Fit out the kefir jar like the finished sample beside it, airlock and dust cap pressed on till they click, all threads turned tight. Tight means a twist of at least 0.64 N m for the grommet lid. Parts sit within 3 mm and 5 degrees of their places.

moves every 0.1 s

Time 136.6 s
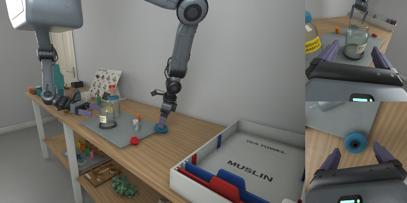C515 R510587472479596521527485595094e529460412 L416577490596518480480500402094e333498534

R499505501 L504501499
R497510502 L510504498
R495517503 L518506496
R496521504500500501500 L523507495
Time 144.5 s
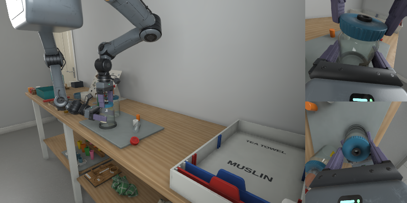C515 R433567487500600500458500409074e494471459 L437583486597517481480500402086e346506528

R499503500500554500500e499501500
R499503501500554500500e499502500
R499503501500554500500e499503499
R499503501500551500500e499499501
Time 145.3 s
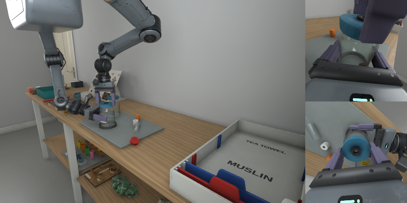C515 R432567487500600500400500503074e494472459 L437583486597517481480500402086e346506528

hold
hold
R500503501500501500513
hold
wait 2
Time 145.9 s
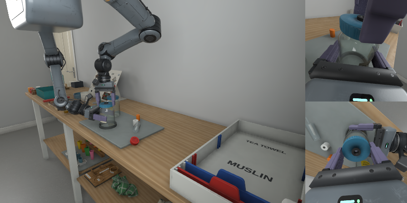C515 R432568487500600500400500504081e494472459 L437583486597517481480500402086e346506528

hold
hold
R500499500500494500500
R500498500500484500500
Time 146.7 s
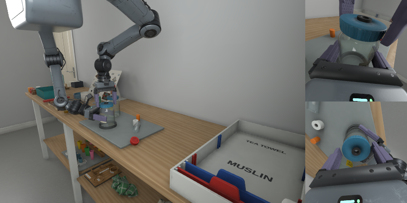C515 R432567487500600500421500438087e493467462 L437583486597517481480500402086e346506528

R500500500500449500500
R500500500500449500500
R500500500500449501500
R500500500500450500500e497490505
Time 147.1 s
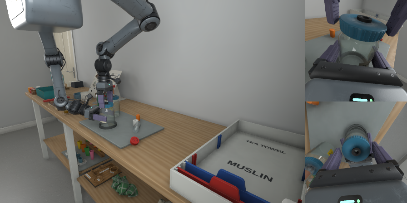C515 R432568487500600500487500401087e492459466 L437583486597517481480500402086e346506528

R500500500500450500500e498496502
R500500500500449500500e500499500
R501500500500449500500e501502499
R500500500500449500500e500498501
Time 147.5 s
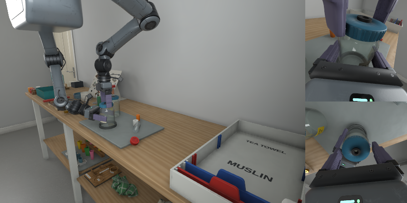C515 R432568487500600500560500420087e491458467 L437583486597517481480500402086e346506528

R500500500500455500500e499496502
R500500501500465500500e501501499
R500500500500478500500
R500500500500491500500
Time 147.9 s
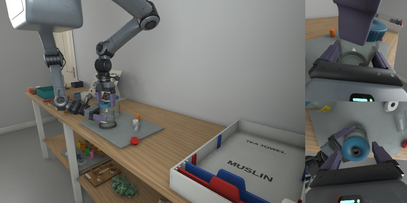C515 R432567487500600500589500455087e491458467 L437583486597517481480500402086e346506528

hold
hold
R500500500500500500473
hold
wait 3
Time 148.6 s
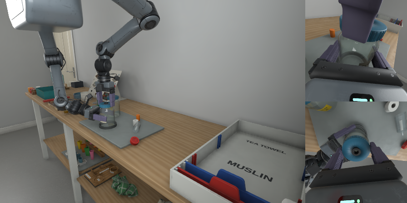C515 R432567487500600500589500455075e491458467 L437583486597517481480500402086e346506528

hold
R500500500500502500500
R500500500500510500500
R500500500500520500500
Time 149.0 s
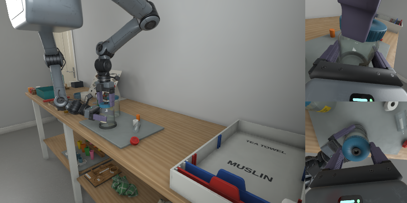C515 R432567487500600500586500449074e491458467 L437583486597517481480500402086e346506528

R500501500500532500500
R500501500500542500500
R500501500500546500500
R500501500500546500500
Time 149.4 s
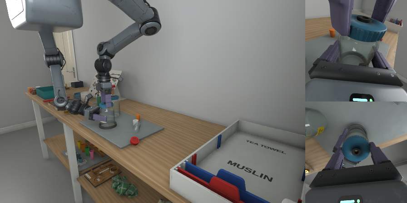C515 R432568487500600500544500410074e493465463 L437583486597517481480500402086e346506528

R500501500500546500500
R500501500500547500500e501514492
R500501500500547500500
R500502500500546500500e500504498
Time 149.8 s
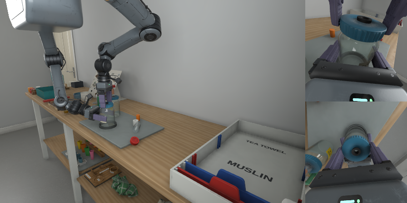C515 R432568487500600500476500403074e494471459 L437583486597517481480500402086e346506528

R500502500500546500500e499501500
R500502500500546500500e499499501
R500502500500546500500e499502500
R500502500500545500500e499499502
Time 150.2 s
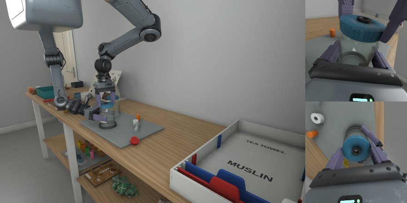C515 R432568487500600500419500441074e494471459 L437583486597517481480500402086e346506528

R500502500500537500500
R500502500500529500500e499503498
R500502500500529500500
R500502500500530500500
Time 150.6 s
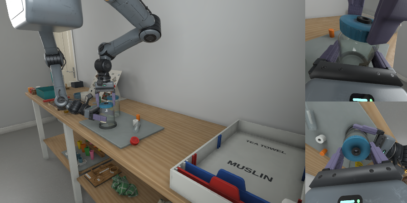C515 R432568487500600500401500485074e494472458 L437583486596517478478500402086e346506529

R501502500500521500500
hold
hold
R501502500500505500514
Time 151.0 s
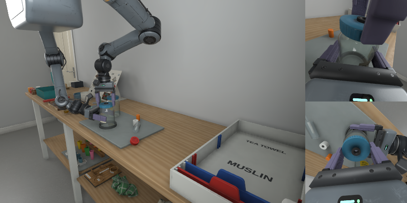C515 R432568487500600500400500500074e494474457 L437583486596517477477500403086e346505529

hold
hold
hold
hold
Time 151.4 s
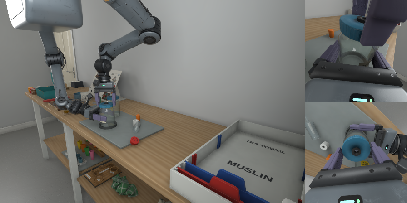C515 R433568487500600500400500502087e494474457 L437583486596517479479500402086e346506528

hold
R500499501500501500500
R500494500e500493505
R500488500e502485508
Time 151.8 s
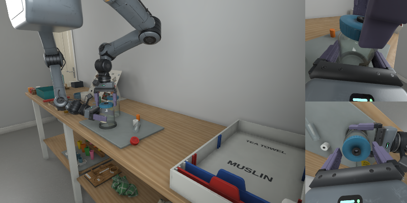C515 R432567487500600500400500504088e494473458 L437583486597517481481500402086e346506528

R501481500e503475511
R504475499499500500500e505467512
R513474496497500500500e511466507
R522476493495501501500e515466501
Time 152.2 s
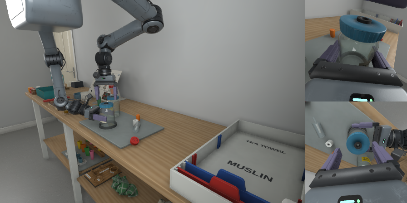C515 R435557486500600498400500504088e497460462 L437583486597517481481500402086e346506528

R531486490492501501500e519475493
R537498489490501501500e520489486
R540512487489502501500e518499484
R541522487489502501500
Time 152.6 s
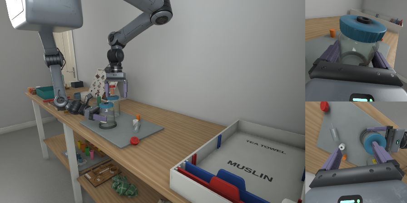C515 R450556481498599485400499507088e506454457 L437583486597517481481500402086e346506528

R540530487488501501500
R537535488488501501500
R534537489489502500500
R531537490490502500500
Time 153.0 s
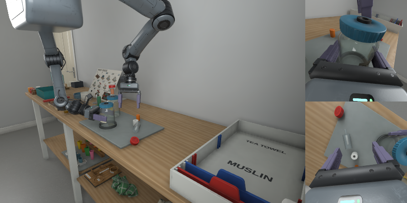C515 R467571476497594467400500509088e506461454 L437583486597517481481500402086e346506528

R525532492492501500500
R519526494495501500500
R512518496497500500500
R506511498498500500500
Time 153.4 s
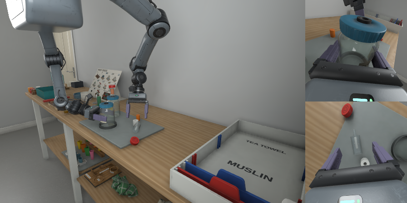C515 R476582473496591459401500510088e501468455 L437583486597517481481500402086e346506528

R502505500
R500502500
hold
hold
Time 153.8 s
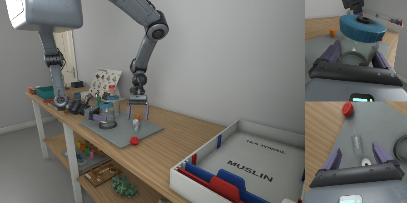C515 R476584473496591458401500511088e500469455 L437583486597517481481500402086e346506528

R500503500500500500470
R500508500e495502503
R499513500
R499517500
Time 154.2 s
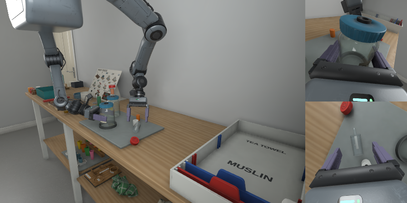C515 R476588474495591458401500511084e498471456 L437583486597517481481500402086e346506528

R499520499
R499520499500501500500
R499515500
R499509501
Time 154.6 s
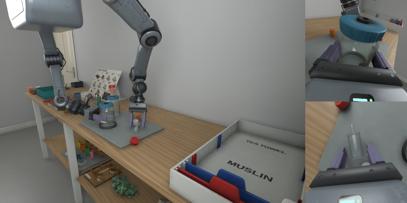C515 R475595474495590458401500512058e493477456 L437583486597517481481500402086e346506528

R500505500
hold
hold
hold
R501500500501500500465
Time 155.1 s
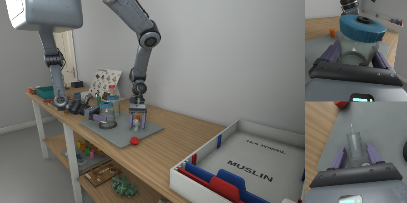C515 R475596473495591458401500512058e492478456 L437583486597517481481500402086e346506528

hold
hold
hold
hold
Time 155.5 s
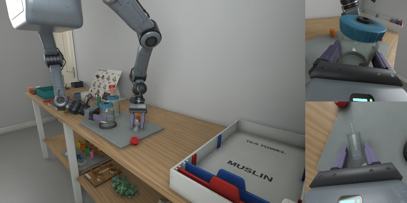C515 R476596474495591459401500512038e493477456 L437583486597517481481500402086e346506528

hold
hold
hold
R500497500
R500492500
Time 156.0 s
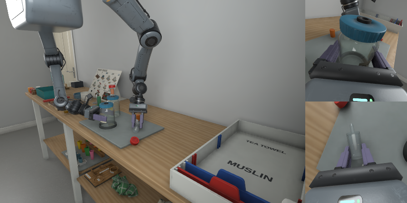C515 R476596474495591459401500512033e493477456 L437583486597517481481500402086e346506528

R499485500
R498478501501500501500
R495472502504499502500
R491468503509498504500e532473486
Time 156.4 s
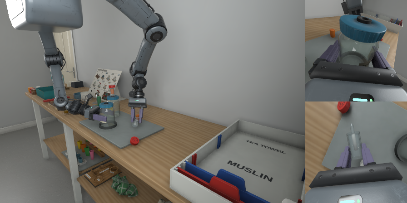C515 R474587474494592461401498511033e501471454 L437583486597517481481500402086e346506528

R485468505515496507500
R479470507520494510500
R475472509524493511500
R472473511528493511500
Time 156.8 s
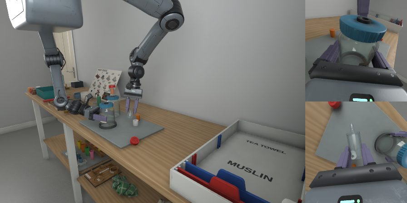C515 R466573477484598488401484500033e517461441 L437583486597517481481500402086e346506528

R470472511530492510500e526492456
R469472510530492508500
R470472511531493507500
R471472510532493506500
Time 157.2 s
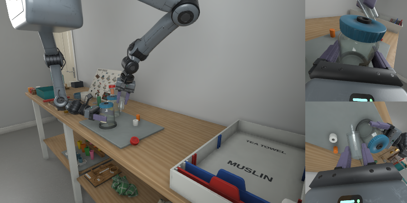C515 R453561482471591529405476479033e526460422 L437583486597517481480500402086e346506528

R471471510532494504500
R471471510532495503500e499522461
R472475509531495502500e492531464
R473481509530496500500e484542465
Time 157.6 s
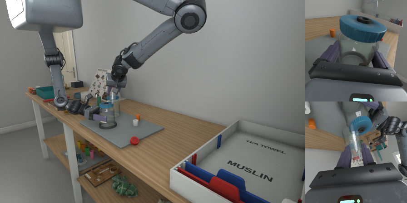C515 R441548486463567564409485462033e526469404 L437583486597517481481500402086e346506528

R476489507526498499500
R481496505521499499500
R487502503514500500500
R492505501507500500500
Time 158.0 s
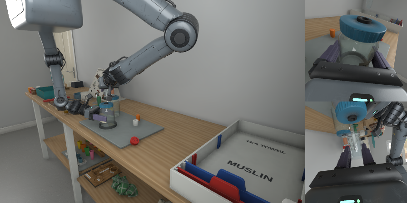C515 R432545489462544581409499458033e519483398 L437583486597517481481500402086e346506528

R497505500
R499503500501500500500
hold
hold
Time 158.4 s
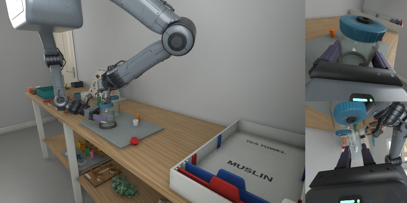C515 R432546489462542582409500458033e518485397 L437583486597517481481500402086e346506528

hold
R500502499
R500504499
R500509499
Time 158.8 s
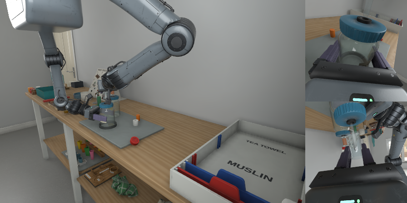C515 R431548489462542582409500458033e518485397 L437583486597517481481500402086e346506528

R500512500
R500514500
R500514500499500499500
R500513500
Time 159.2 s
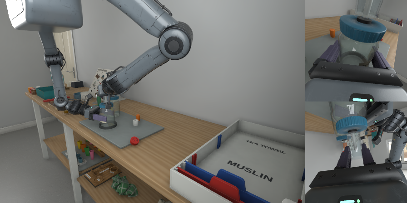C515 R431553489462542582409500458033e516488398 L437583486597517481481500402086e346506528

R501512500
R501515499e497503504
R501517499e497504506
R500517499
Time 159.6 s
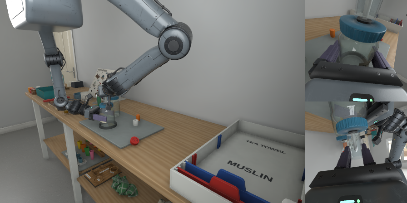C515 R431553489461540583409500458033e515488398 L437583486597517481481500402086e346506528

hold
hold
R500512499
R500507499
R500503499
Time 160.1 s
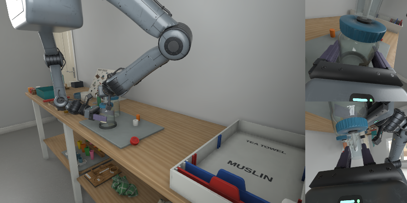C515 R431553489461540583409500458033e515489398 L437583486597517481481500402086e346506528

R500499499
R501498499
R501498499
hold
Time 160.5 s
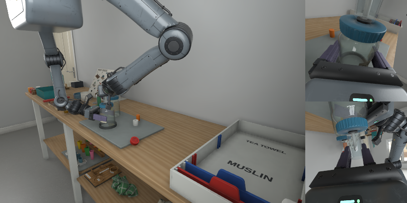C515 R431553489462542582409500458033e516488398 L437583485597517481480499402086e346506528

hold
R500499499499500500522
hold
hold
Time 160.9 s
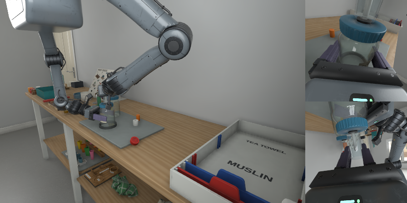C515 R431553489462541583409500458033e516488398 L437583485597517481480499402086e346506528

hold
L500501501
hold
hold
hold
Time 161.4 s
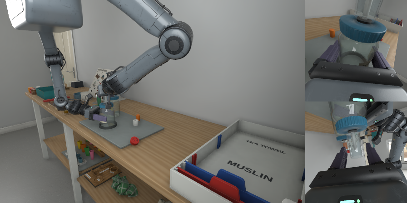C515 R431553489462542582409500458055e516488398 L437583486597518481481500402086e346506528

R501498498
R503495495
R506492490500500499500e503495482
R509489484500499498500e505492474
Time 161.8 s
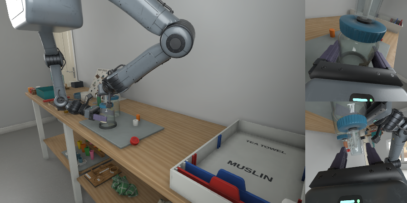C515 R433551486462543582409501458055e517486394 L437583486597518481481500402086e346506528

R512489483500497494500
R516491487501495487500
R518498494502491479500
R519507503502487471500
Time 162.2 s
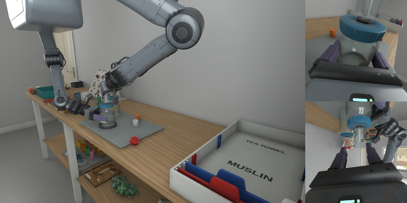C515 R439547481464549580415518451055e521480388 L437584486597517481481500402086e346506528

R520514512502483466500e505492511
R521519517502480462500
R522521519501478461500
R523521520500476461500
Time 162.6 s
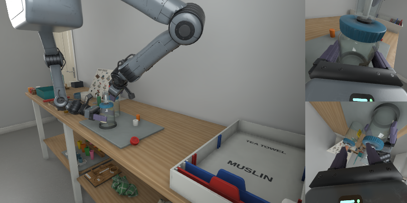C515 R448555487473564572455558432055e523476396 L437584486597517481481500402086e346506528

R523521519498474462500
R522521518496473463500e503483546
R522520519495471465500e500481550
R522520519494470466500e496488542
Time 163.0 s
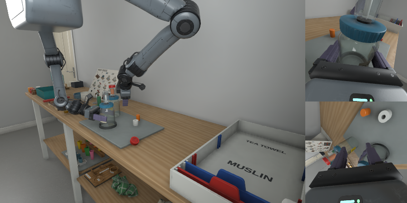C515 R458564496486578561522563425055e524470416 L437584486597517481481500402086e346506528

R522520518493469468500e492492538
R522520518491467470500
R522519519490467471500
R521520517490469474500e482496537
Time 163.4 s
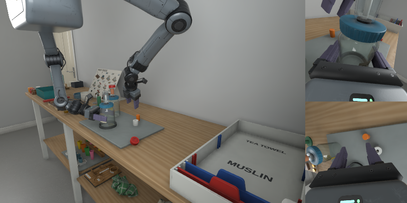C515 R468573504499588547579530446055e519465434 L437584486597517481480500402086e346506528

R517519514491473479500e482502528
R513517510492478484500e485505520
R509514508494485489500e489508511
R505511503496492494500
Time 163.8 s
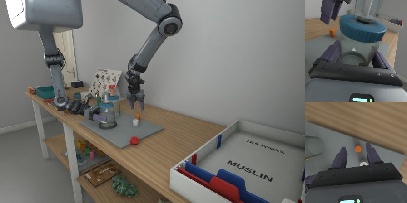C515 R474581509508592537597502475055e512467443 L437583486597517481480500402086e346506528

R502506502
R501502501500499499500
hold
hold
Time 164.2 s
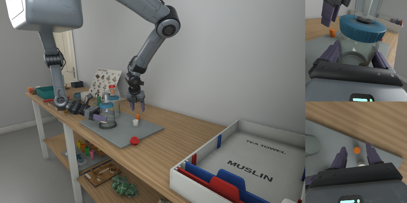C515 R475582510509593537598500478055e511467444 L437584486597517481480500402086e346506528

R500504500500501500494
R500510499
R499516499
R499520499e494516496
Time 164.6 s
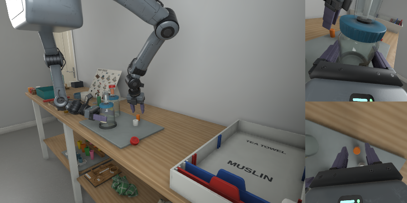C515 R475586509509593536597500477049e510470445 L437584486597517481480500402086e346506528

R500517500e495517493
R500512499e497513493
hold
hold
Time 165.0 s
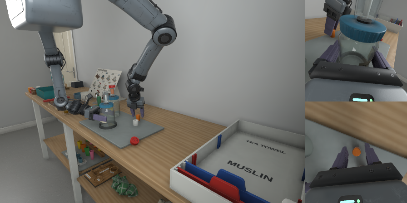C515 R475592509509593536597500477049e508476442 L437584486597517481481500402086e346506528

R500500500
hold
R500500500500500501464
hold
hold
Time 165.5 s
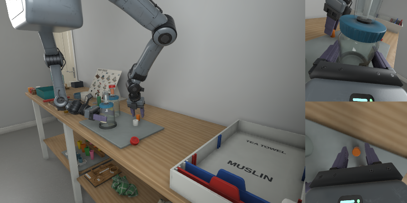C515 R475592509508593536597500477049e508476442 L437583486597517481480500402086e346506528

hold
hold
hold
hold
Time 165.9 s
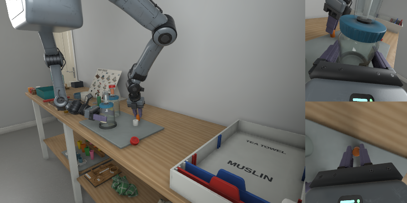C515 R475592509508593536597500477022e508476442 L437584486597517481480500402086e346506528

hold
hold
R500495500
R499489500
R497481499500498500500
